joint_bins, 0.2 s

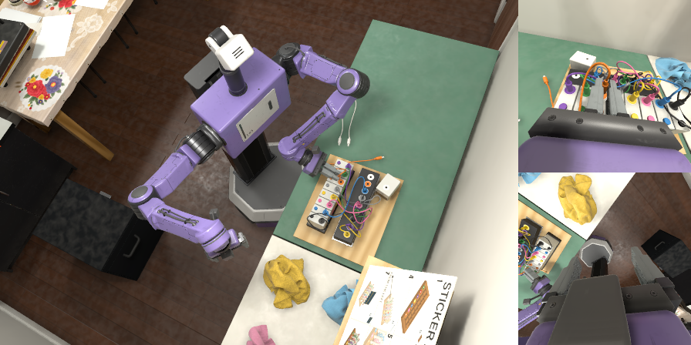R joints 154 67 52 91 -8 -146 101, 442 -418 1208, 0 0 -100, -36 -93 0, 94. L joints 109 9 57 125 -8 132 89, 465 57 973, 88 27 -38, 29 -96 0, 12. Torso joints 751. Base. Camera 836 -377 2490, -37 15 -92, 70 70 -17

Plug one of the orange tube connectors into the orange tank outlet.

127 127 128 128 128 129 128 255 125 128 125 126 126 126 130 0 128 128 128 128
